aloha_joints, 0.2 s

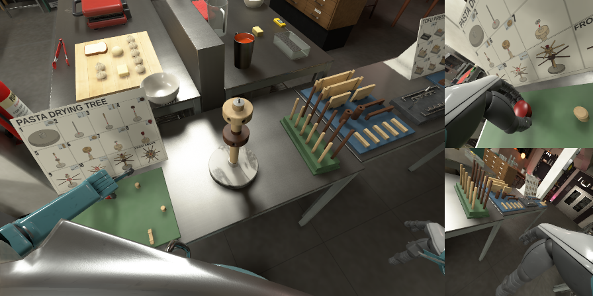R joints 19 80 -68 123 3 -52 114, 329 -378 194, 9 15 -98, 87 -50 0, 96, tips 15 -12 123, 21 106 124, 4 106 125. L joints -8 39 -17 81 -4 -65 103, 293 503 39, 0 0 -100, -25 -97 0, 31, tips 15 -22 124, 21 -69 125, 4 -68 125. Torso joints 521. Base. Camera 89 20 768, 56 16 -81, 27 -96 0
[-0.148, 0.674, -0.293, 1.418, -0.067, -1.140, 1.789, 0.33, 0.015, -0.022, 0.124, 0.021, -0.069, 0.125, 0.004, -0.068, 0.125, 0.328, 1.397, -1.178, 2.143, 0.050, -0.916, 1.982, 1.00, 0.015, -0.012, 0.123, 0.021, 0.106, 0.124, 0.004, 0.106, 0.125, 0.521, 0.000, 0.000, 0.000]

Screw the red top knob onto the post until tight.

[-0.166, 0.691, -0.278, 1.466, -0.053, -1.168, 1.783, 0.16, 0.017, -0.044, 0.119, 0.020, -0.054, 0.121, 0.004, -0.061, 0.123, 0.328, 1.397, -1.178, 2.143, 0.049, -0.916, 1.983, 1.00, 0.015, -0.012, 0.123, 0.021, 0.106, 0.124, 0.004, 0.106, 0.125, 0.521, 0.000, 0.000, 0.000]
